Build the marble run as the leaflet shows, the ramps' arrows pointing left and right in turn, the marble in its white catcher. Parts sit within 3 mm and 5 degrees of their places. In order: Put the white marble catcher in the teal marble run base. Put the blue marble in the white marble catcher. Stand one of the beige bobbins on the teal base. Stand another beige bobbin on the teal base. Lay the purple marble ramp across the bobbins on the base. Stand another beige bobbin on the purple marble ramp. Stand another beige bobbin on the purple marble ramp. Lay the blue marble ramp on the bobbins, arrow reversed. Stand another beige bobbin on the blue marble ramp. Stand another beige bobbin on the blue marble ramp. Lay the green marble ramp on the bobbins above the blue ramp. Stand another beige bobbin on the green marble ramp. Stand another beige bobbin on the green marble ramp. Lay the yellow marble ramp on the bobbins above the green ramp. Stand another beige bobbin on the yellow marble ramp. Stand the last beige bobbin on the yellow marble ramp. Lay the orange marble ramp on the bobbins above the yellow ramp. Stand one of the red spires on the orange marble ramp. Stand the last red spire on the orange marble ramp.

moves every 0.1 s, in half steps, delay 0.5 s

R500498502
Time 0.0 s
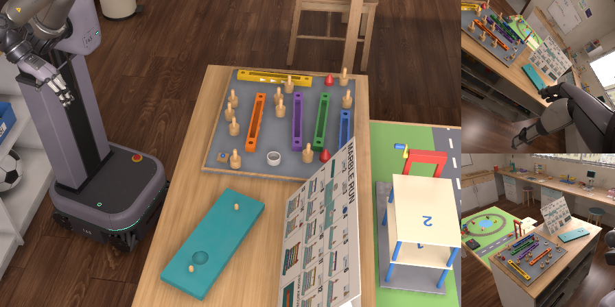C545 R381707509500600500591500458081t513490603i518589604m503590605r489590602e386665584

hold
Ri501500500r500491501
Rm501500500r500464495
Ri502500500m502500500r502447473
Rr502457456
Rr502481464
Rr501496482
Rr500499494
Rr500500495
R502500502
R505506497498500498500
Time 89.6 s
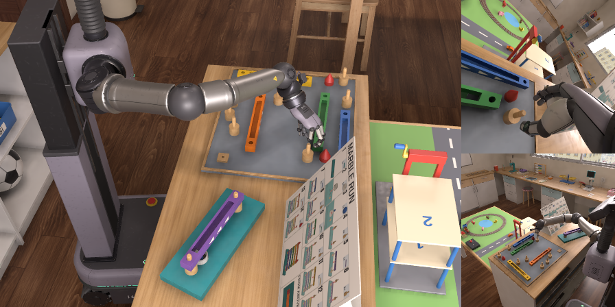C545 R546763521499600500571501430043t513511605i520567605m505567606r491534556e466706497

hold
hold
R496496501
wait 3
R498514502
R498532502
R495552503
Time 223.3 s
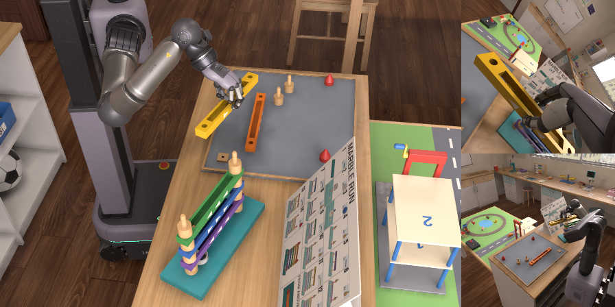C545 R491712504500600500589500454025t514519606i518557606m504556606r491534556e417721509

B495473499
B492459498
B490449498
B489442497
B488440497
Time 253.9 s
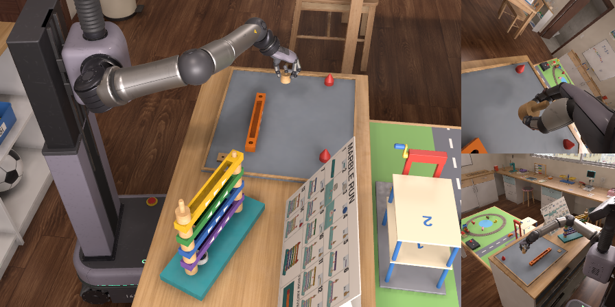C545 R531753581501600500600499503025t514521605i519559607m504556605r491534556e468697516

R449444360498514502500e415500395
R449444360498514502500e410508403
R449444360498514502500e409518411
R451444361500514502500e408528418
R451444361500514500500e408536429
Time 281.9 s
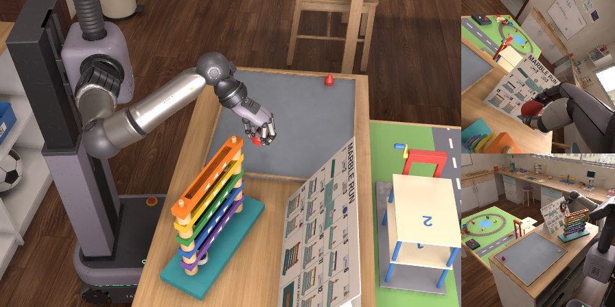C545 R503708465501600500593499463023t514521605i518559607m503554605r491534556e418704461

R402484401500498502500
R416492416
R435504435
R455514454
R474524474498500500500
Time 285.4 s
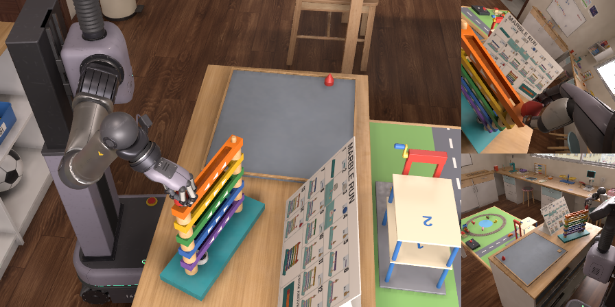C545 R467711425500600505594501466023t514521605i518559607m503554605r491534556e403722457

hold
hold
hold
hold
R500486502
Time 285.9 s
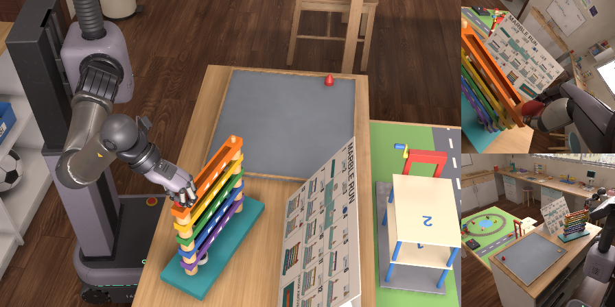C545 R466711425500600505594501466022t514521605i518559607m503554605r491534556e403722457

R500476502
R501472504
R501476504
hold
hold
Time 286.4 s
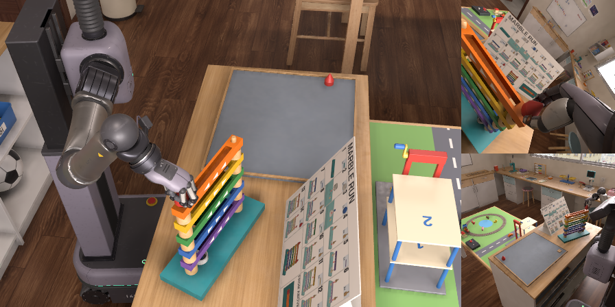C545 R467711425500600505594502466022t514521605i518559607m503554605r491534556e403721457

hold
R500498502
hold
R500500502
R500508502
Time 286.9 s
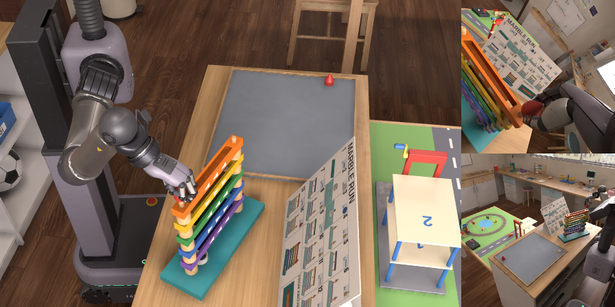C545 R467707425500600505594502466022t514521605i518559607m503554605r491534556e405718457

R498518502
R498520502
R500516502
hold
hold
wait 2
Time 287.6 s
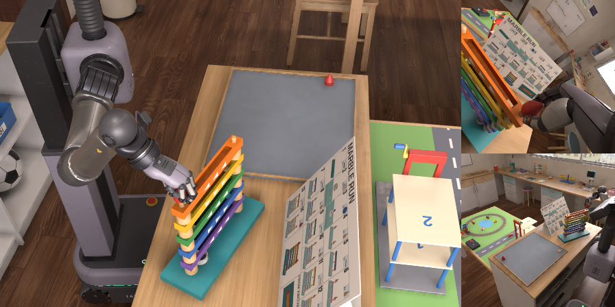C545 R466709425500600505594501466022t514521605i518559607m503554605r491534556e404720457

R500500502502500500500
R501502504
R501506504
R501508504
R501508504
R500508502
R500510502
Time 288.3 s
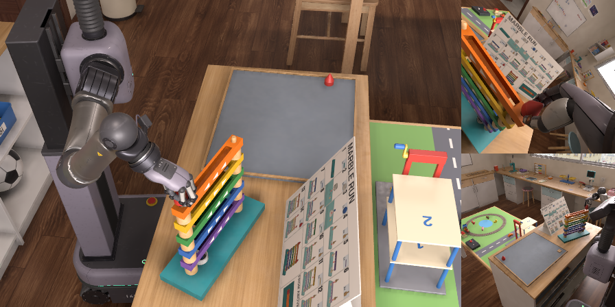C545 R466710425500600506594502466022t514521605i518559607m503554605r491534556e403721457

R500512502
R500512502
R500512502
R500512502
R500510502
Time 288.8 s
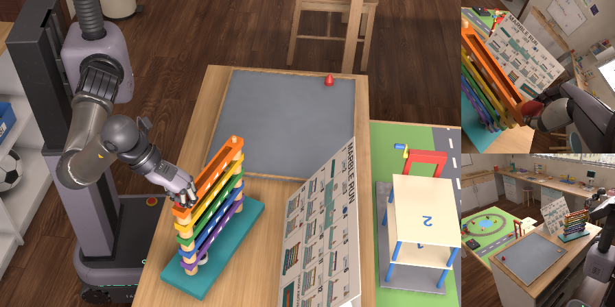C545 R466712425500600506594502466022t514521605i518559607m503554605r491534556e403723457

R502498502
hold
hold
R500498502
hold
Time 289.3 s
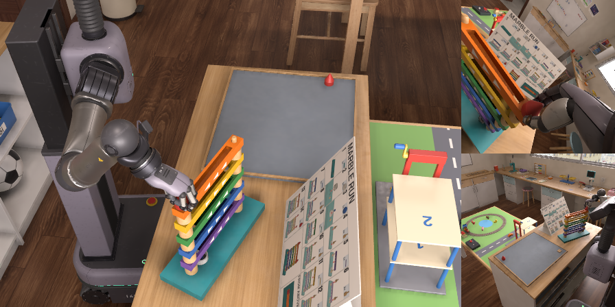C545 R466714425501600506594501466022t514521605i518559607m503554605r491534556e402724457

hold
hold
R502502502
R502506502
R502510502
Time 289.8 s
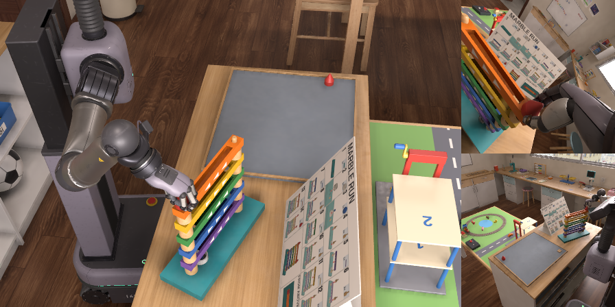C545 R466714425500600506594502466022t514521605i518559607m503554605r491534556e402724457

hold
hold
hold
R504494501
R504480501
R502466502
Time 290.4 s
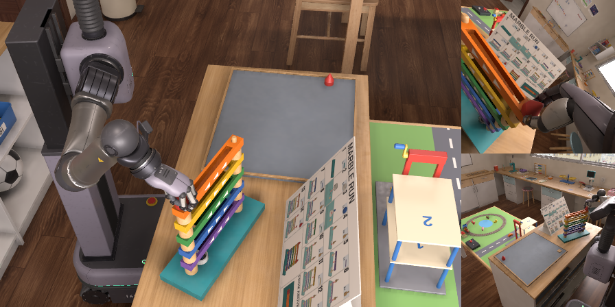C545 R466715425501600506594501466022t514521605i518559607m503553604r491534556e402724457

R501458504
R499464504
R500474502
hold
R502492502
hold
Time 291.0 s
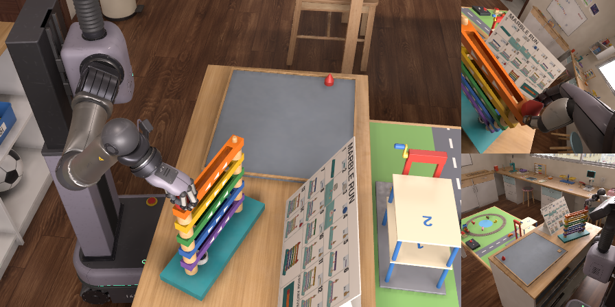C545 R467711425500600507594502466022t514522605i518559607m503553605r491534556e403721457

hold
hold
R500508502502500502500
R500518500504500503500
R500520500
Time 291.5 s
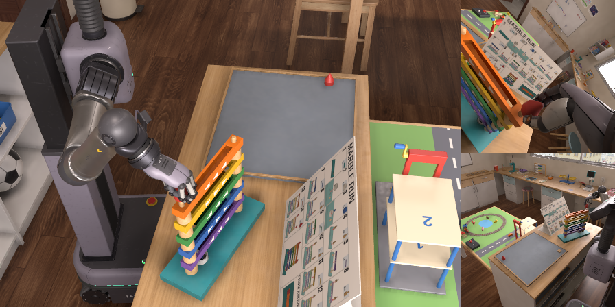C545 R466707425500600506594502466022t514522605i518559607m503554605r491534556e405719457

R500516502
hold
hold
hold
hold
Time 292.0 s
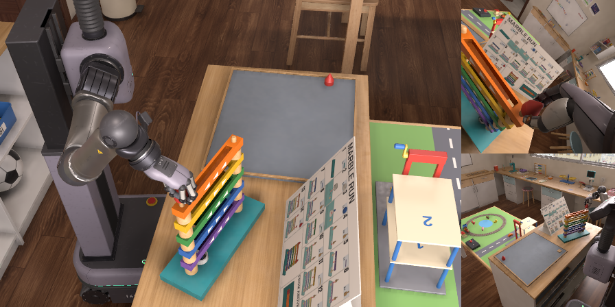C545 R466709425499600508594503466022t514522605i518559607m503554605r491534556e404720457

R502500502
R502502502
R502506500
R502508502
R502508502
R500512502
R502498500
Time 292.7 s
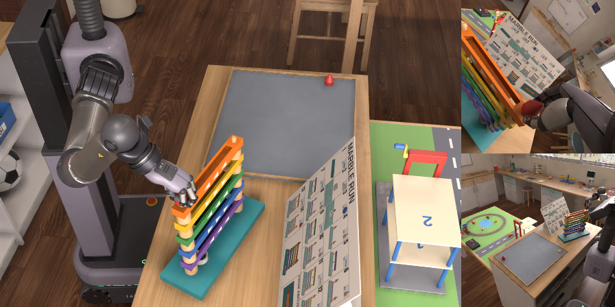C545 R466711425499600508594504466022t514522605i518559607m503554605r491534556e404721457

hold
hold
hold
hold
hold
